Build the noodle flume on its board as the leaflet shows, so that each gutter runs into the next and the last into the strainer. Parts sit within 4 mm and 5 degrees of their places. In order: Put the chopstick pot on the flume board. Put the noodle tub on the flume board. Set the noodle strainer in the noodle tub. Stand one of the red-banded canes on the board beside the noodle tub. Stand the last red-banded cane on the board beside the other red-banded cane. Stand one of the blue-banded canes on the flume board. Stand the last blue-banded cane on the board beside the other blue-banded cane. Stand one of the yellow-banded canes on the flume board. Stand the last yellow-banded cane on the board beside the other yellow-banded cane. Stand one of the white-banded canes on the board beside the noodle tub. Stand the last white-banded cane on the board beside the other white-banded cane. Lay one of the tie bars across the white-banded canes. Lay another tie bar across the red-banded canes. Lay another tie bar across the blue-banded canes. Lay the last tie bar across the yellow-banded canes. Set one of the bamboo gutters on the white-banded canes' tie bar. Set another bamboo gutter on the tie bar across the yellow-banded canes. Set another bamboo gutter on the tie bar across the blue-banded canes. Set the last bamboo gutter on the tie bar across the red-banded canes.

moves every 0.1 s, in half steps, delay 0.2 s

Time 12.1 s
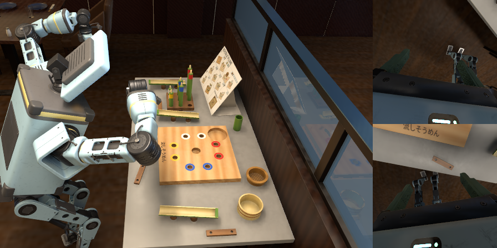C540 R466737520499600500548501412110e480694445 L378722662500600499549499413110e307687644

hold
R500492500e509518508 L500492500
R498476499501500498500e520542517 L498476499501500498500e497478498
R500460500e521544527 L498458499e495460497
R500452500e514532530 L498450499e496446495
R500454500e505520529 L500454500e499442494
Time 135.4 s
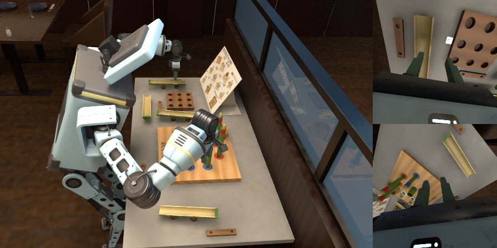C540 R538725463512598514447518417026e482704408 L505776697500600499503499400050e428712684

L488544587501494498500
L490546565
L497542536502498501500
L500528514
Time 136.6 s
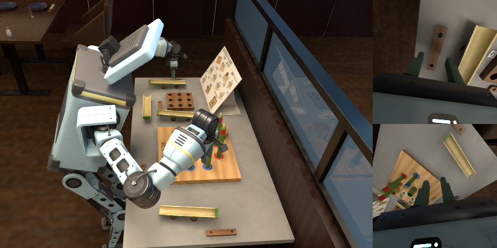C540 R538725463512598514447518417026e482704408 L501791724500600500508500400050e440720680

L500538500
L500526500
L500514500
hold
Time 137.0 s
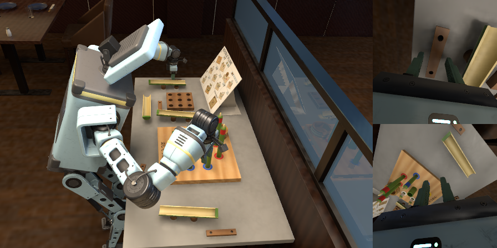C540 R538725463512598514447518417026e482704408 L502799723500600500507500400050e441723679

hold
L500500500500500500460
L500500500500500500460
L500500500500500500460
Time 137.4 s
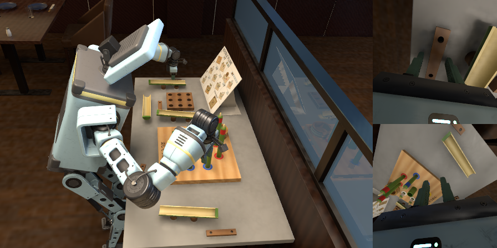C540 R538725463512598514447518417026e482704408 L502801723500600500507500400050e442724678

hold
hold
hold
L500482500e494482506
L500460496
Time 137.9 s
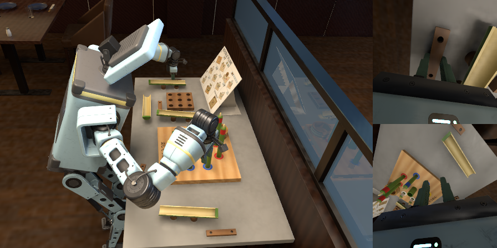C540 R538725463512598514447518417026e482704408 L502801723500600500507500400025e442724678

L504434486
L507420469
L513422445
L518436422
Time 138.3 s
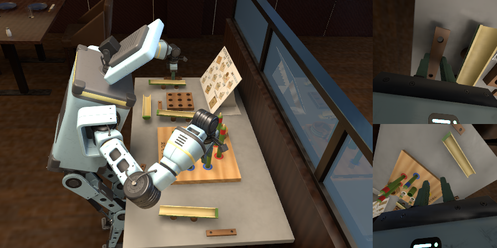C540 R538725463512598514447518417026e482704408 L502793722501600501507500400025e438719681

L521452407
L521464398
L523470394e499486502
L525476393497500501500
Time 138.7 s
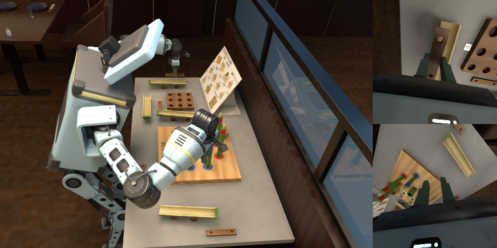C540 R538725463512598514447518417026e482704408 L505778707501600501507501400025e431713683

L525478393
L525482393
L526480391
L525480393e537494490
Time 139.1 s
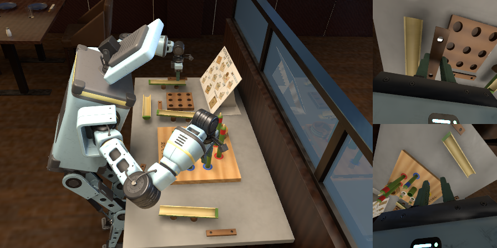C540 R538725463512598514447518417026e482704408 L509773684501600501507501400025e431711683

L525482393e543492487
L525484393
L525484393
L525484393
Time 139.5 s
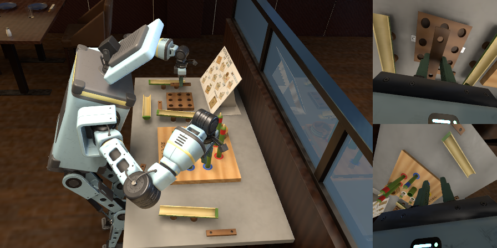C540 R538724463512598514447518417026e482704408 L514768661501600501507501400025e438710681

L523486392
L523488392e563494466
L523488392e567492461
L525488393e568494455
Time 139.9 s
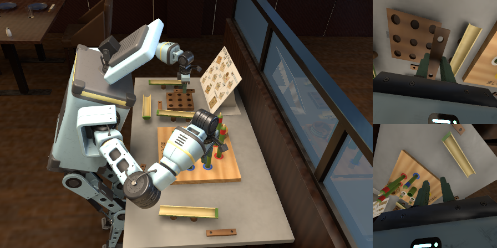C540 R538725463512598514447518417026e482704408 L519765638501600501507501400025e451711676

L523492392e570498449
L523492392e569498442
L523498392e564502439
L526498391e564500431
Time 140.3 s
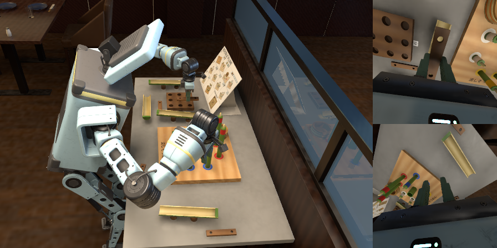C540 R538724463512598514447518417026e482704408 L524763614501600501507501400025e465709667

L524506390e560504427
L522512393e555508423
L521520402e547512425
L517532416e538518432
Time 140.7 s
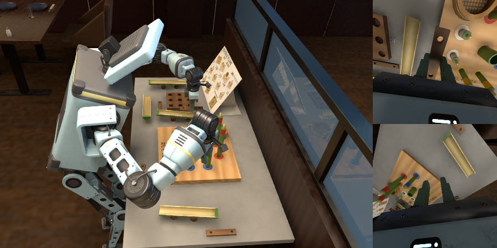C540 R538725463512598514447518417026e482704408 L528763591501600501507501400025e479710652

L512536446e523518455
L506532475
L503520492
hold
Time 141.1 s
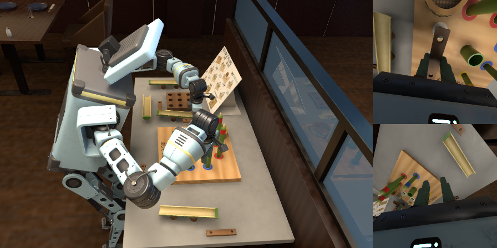C540 R538725463512598514447518417026e482704408 L532769573501600501507501400025e488713638

hold
L498500499499498502500
hold
L499500502500500500500
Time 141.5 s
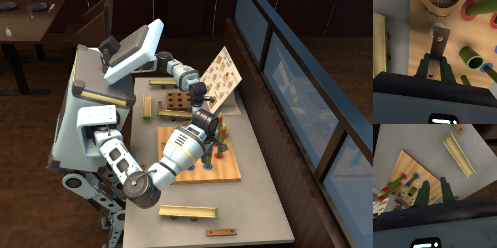C540 R538724463512598514447518417026e482704408 L532771572501600501507500400025e488714637

hold
L502500501
L502510501501500498500
L502520501
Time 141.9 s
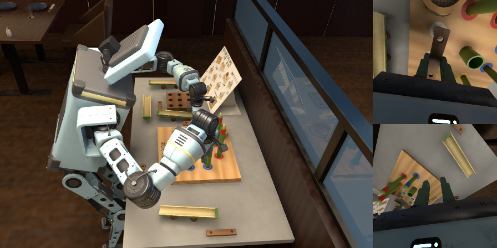C540 R538725463512598514447518417026e482704408 L532771572501600500507500400025e488714637

L502528501501500498500
L502530501
L499530502
L500528500
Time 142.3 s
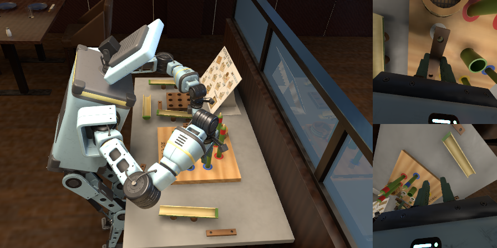C540 R538725463512598514447518417026e482704408 L533775573502600501507501400025e488716637

L502526501
L500522500
L500512500
hold
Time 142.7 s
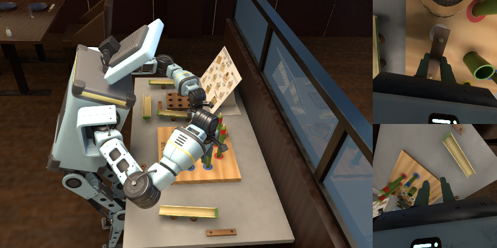C540 R538725463512598514447518417026e482704408 L533781573502600501507501400025e487719636

hold
hold
L502504501501500498517
hold
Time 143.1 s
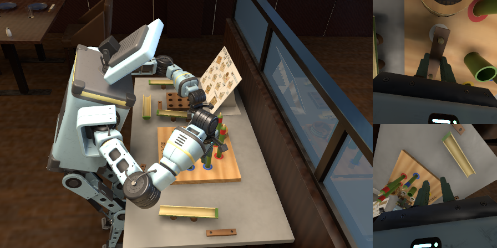C540 R538725463512598514447518417026e482704408 L533782573502600501507501400025e487720636

hold
hold
R502504497500506500500 L499490502
R505514492499518502500 L500472500
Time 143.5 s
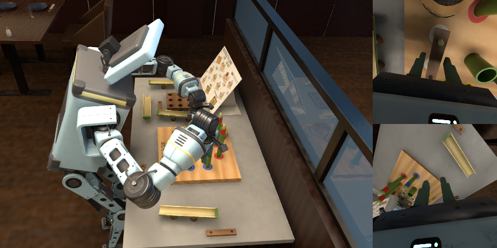C540 R538725463512598514447518417026e482704408 L533782573502600501507501400042e487720636

R507522485499528502500 L498458503
R509528482499534502500 L495454508e497470512
R511530479499538502500 L489450526e489468529
R510530480499538502500 L478442547e476468549
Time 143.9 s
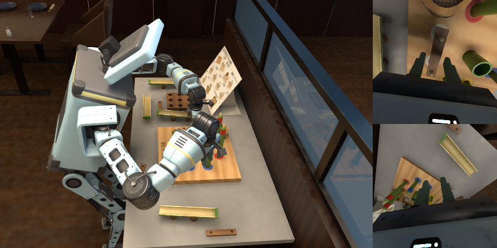C540 R539728461513599511435517426026e481704407 L532776573503600501507501400042e487718637

R510530480498538503524 L468436567498500499500e465468568
R510528480499538502500 L464430577e453464575
R510532480499538502500 L461430582
R510528480499538502500 L462428580498502499500
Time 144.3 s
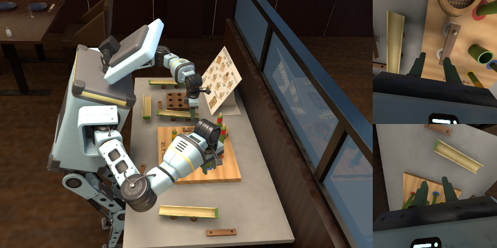C540 R542735456513599506416514447040e479706406 L527763584504600501507500400042e483711647

R510532480498538503500 L461432582
R510530480499538502500 L461430582
R510530480499538502500 L461428582500500500500
R508530479501538503500 L461428582498500499500e430470551
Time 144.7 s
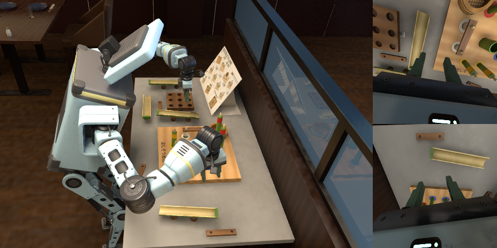C540 R544741452513599502405513473050e478707406 L519748602504600500507499400042e470704662

R510530480501538503500 L460432583e429470545
R510528480501538503500 L459434585
R510530480501538503500 L458438587498500499500
R509530482501538503500 L457444588
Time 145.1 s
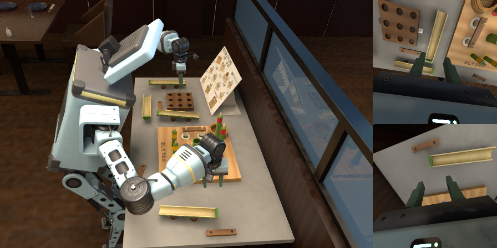C540 R546747448511599499401511501050e478708405 L510733620505600499507498400042e456698673

R509530482501538503500 L456452593
R509530482501538503500 L454464596500500500500
R510530480501538503500 L454480596
R509530482502538501500 L456498593498500499500
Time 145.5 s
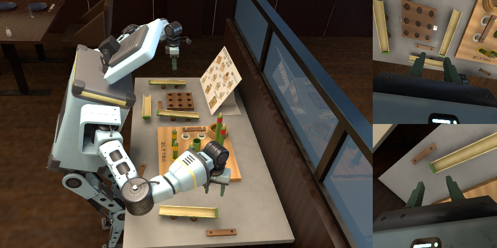C540 R548754443507600497405508530050e478710406 L501722639506600498507497400042e440697680

R509530482502538501500 L463514574
R509530482501538503500 L478524547
R509530482501538503500 L492522521
R510532480502538501500 L499512506
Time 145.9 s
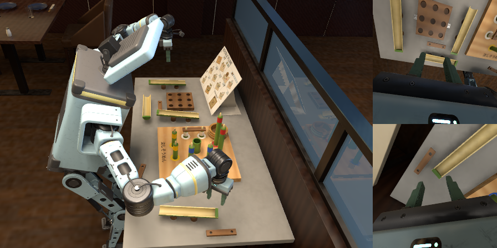C540 R550760440505600496417506556050e479711406 L493722657506600496507496400042e424700684

R509530482502538501500
R509530482502538501500
R511530483502538501500e503500502 L500500500501500498500
R508532484502538501500
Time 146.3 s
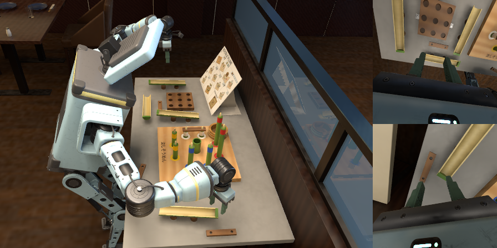C540 R551767436502600496437504577050e480713407 L492724659506600497506496400042e421701685

R510530485503538499500
R510530485503538499500
R508530484503538499500
R509532482503538499500
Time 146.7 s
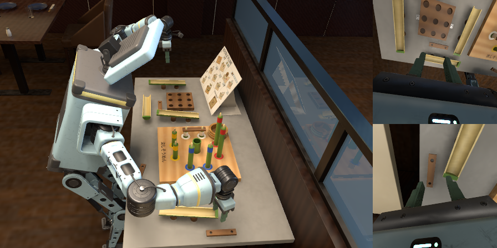C540 R553774432501600497461503592050e481714407 L492724659507600497506497400042e421701685

R507530485502536501500
R506526490503530499500
R503518495503520499500
hold
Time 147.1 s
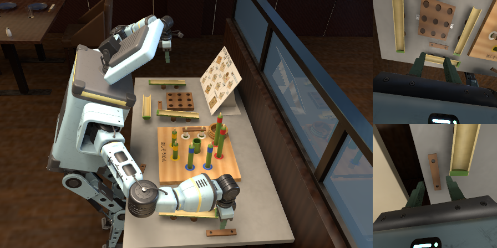C540 R555780429500600499488501599050e482716408 L492724659507600497506497400042e421701685

hold
hold
R512512503
R521526504
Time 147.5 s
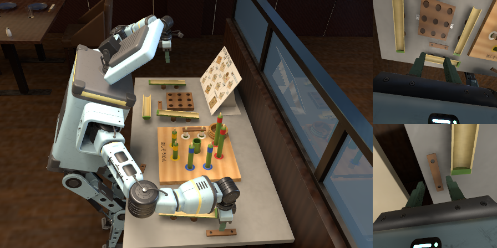C540 R555782428500600500494500600050e482716408 L492724659507600497506496400042e421701685

R518542504 L500500500
R508552503
R502556501
R500554500
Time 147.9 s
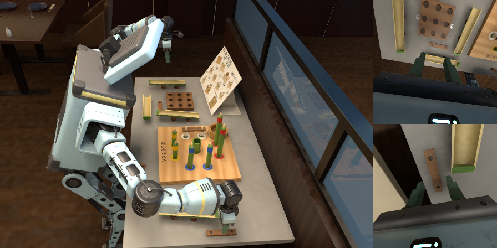C540 R559789429500600500494500600050e485719411 L492724659507600497506497400042e421701685

R500546500
R501538498
R502520501
hold
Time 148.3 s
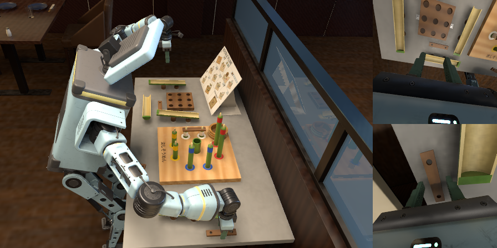C540 R559799429500600500494500600050e486723413 L492724659507600497506497400042e421701685

hold
R501500498500500500460
R500500500500500500460
R500500500500500500460
R500500500500500500464
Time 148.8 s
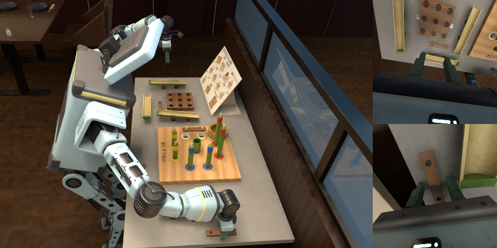C540 R559801429500600500494500600050e487724413 L492724659507600497506496400042e421701685

hold
hold
R500500500
hold
hold
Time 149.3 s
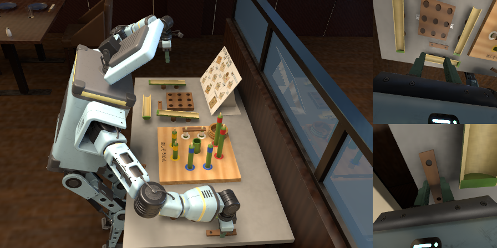C540 R559801429500600500494500600025e487724413 L492724659507600497506496400042e421701685

R500480500
R500458500500498500500
R501428503500486500500
R502408508500474500500
R504394519499468502500
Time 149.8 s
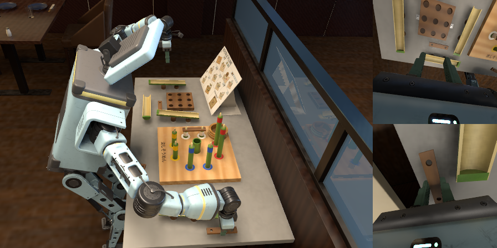C540 R559795429500600500492500600025e486722412 L492724659507600497506497400042e421701685

R508396536499466502500e511468505
R514410561500466500500
R517426582500464500500
R515448597499464502500
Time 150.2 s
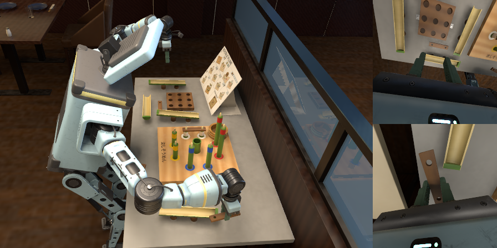C540 R560773435501600500468500595025e486716411 L492724659507600497506497400042e421701685

R515458604500466500500
R513462607500466500500
R509458607500466500500
R505456605500466500500
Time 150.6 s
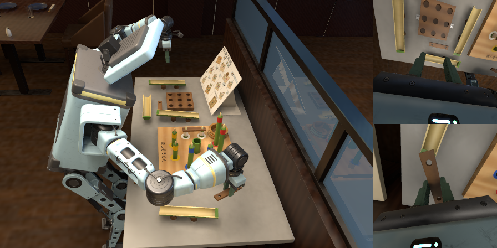C540 R564762456500600500445500583025e495714418 L492724659507600497506497400042e421701685

R504452604500464500500
R500448602500464500500e546478559
R499446600500466500500e539472558
R496446601500466500500e540470565
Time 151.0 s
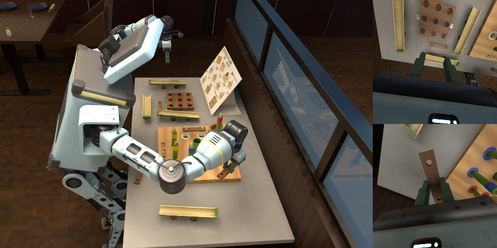C540 R565752478500600500425501566025e505712429 L492724659507600497506497400042e421701685

R498446602502466501500e534458566
R496448601502466501500e529444567
R496450601500466500500e528446576
R496454604500464500500e525460584
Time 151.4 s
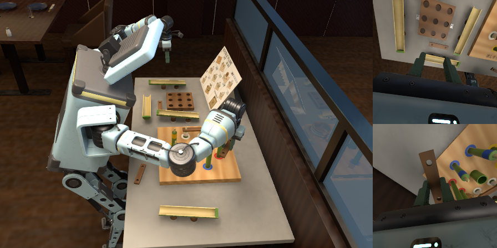C540 R564741500500600500411500545025e513705443 L492724659507600497506497400042e421701685

R496460608500464500500e519462587
R498468609501466498500e514456594
R498480609500466500500
R500498606500468500500
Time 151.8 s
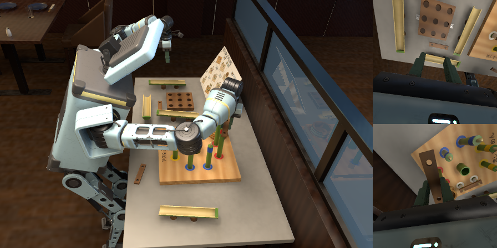C540 R564731523500600500402500520025e519695461 L492724659507600497506497400042e421701685

R502514595501470498500
R504524566501478498500
R502526534501486498500
R501518513500492500500
